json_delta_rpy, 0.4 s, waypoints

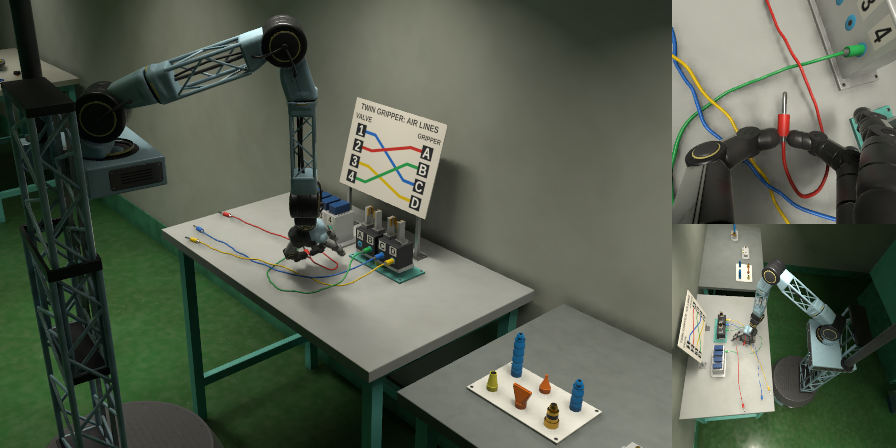R 616 -87 47, 29 44 -85, 95 -23 21, 8, tips 0 -17 159, 30 99 175, 0 14 160, -30 99 175. Base. Camera -448 -1943 1116, 48 77 -41, 85 -53 0

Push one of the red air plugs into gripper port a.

{"arm": {"position": {"x": 19.2, "y": -4.8, "z": 19.7}, "rotation": {"roll": -1.1, "pitch": -6.1, "yaw": -15.1}, "grip": 0.00, "thumb": {"thumb_x": 0.0, "thumb_y": 12.8, "thumb_z": -8.2}, "index": {"index_x": 0.0, "index_y": -4.0, "index_z": 1.8}, "middle": {"middle_x": 0.0, "middle_y": -19.8, "middle_z": -12.0}, "ring": {"ring_x": 0.0, "ring_y": -5.1, "ring_z": 1.8}}}
